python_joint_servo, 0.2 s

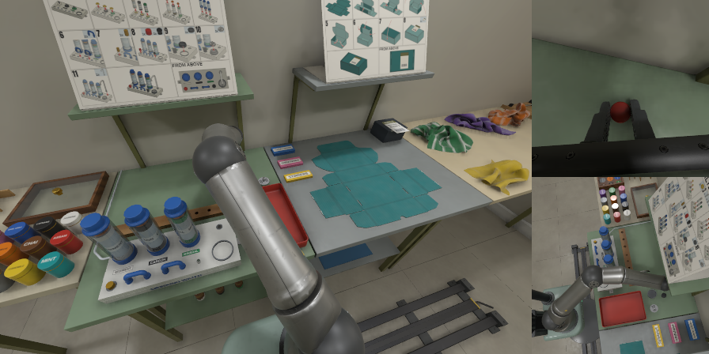R joints -28 50 -36 80 62 36 -55, 763 110 21, 51 18 -84, 34 -94 0, 25. Torso joints 447. Base. Camera 12 127 603, 70 -20 -69, -28 -96 0
arm.servo_j([-0.495, 0.872, -0.634, 1.392, 1.084, 0.629, -0.956])
arm.gripper.move(0.025)
torso.move(0.447)
base.move(0.000, 0.000, 0.000)

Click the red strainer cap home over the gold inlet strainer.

arm.servo_j([-0.503, 0.847, -0.648, 1.395, 1.060, 0.649, -0.939])
arm.gripper.move(0.015)
